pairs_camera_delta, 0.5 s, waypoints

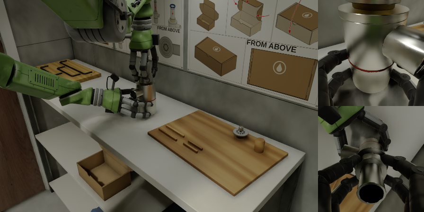R -46 -100 847, 3 89 45, 36 -43 83, 30, tips 19 -23 146, 18 23 146, -18 24 146, -18 -23 146. L -44 -6 895, 96 13 26, 18 44 -88, 56, tips 18 37 146, 18 -35 146, -18 -36 146, -18 38 146. Base. Camera 426, -3 -89 -45

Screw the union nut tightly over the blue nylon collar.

R: position x=+0 y=-3 z=-1 rotation rx=+0.2 ry=+8.7 rz=+4.3 grip=+4 thumb thumb_x=+0 thumb_y=-2 thumb_z=+0 index index_x=+0 index_y=+3 index_z=+1 middle middle_x=+0 middle_y=+3 middle_z=+1 ring ring_x=+0 ring_y=-2 ring_z=+1 | L: position x=+0 y=+0 z=+0 rotation rx=+0.0 ry=+0.0 rz=-0.2 grip=-15 thumb thumb_x=+0 thumb_y=-31 thumb_z=-9 index index_x=+0 index_y=+46 index_z=-20 middle middle_x=+1 middle_y=+47 middle_z=-21 ring ring_x=+0 ring_y=-47 ring_z=-17 | base forward=+0 left=+0 turn_left=+0.0
